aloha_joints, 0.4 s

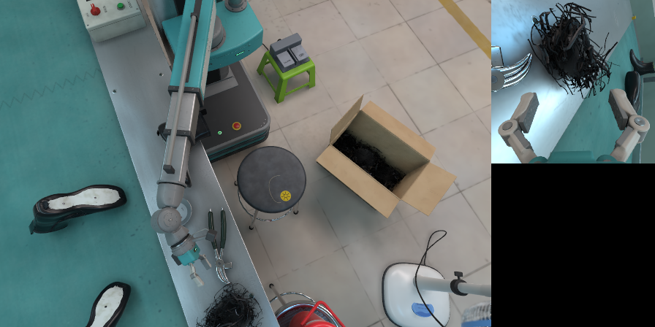R joints 29 117 117 56 -46 50, 853 -305 844, 90 19 -40, 44 -33 83, 69. Torso joints 422. Camera 864 -187 1745, -29 13 -95, 40 92 0
[0.499, 0.117, 0.117, 0.984, -0.798, 0.865, 0.98, 0.422]

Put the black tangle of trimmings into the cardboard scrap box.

[0.438, 0.134, 0.134, 0.837, -0.733, 0.726, 1.00, 0.422]
